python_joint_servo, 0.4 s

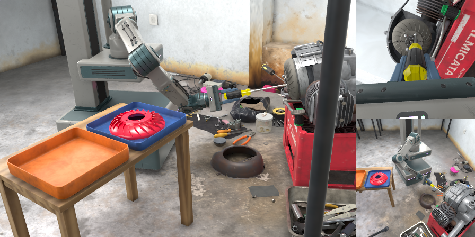R joints 60 100 34 112 -65 -81 25, 572 -64 356, 97 13 19, 23 -38 -90, 31. Torso joints 119. Base. Camera 746 -1589 952, -25 87 -42, 97 25 -6
arm.servo_j([1.050, 1.739, 0.592, 1.958, -1.128, -1.419, 0.428])
arm.gripper.move(0.031)
torso.move(0.119)
base.move(0.000, 0.000, 0.000)

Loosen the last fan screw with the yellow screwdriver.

arm.servo_j([0.913, 1.651, 0.490, 1.958, -1.015, -1.567, -0.389])
arm.gripper.move(0.021)
